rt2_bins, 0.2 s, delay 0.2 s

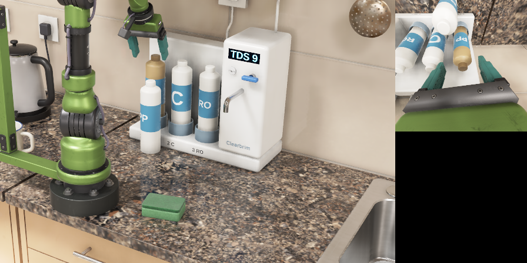R 379 54 277, 40 4 -92, -18 98 -3, 78. Camera -1132 -922 831, 81 43 -40, 49 -87 3

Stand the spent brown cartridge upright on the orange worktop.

0 128 128 128 129 128 127 43
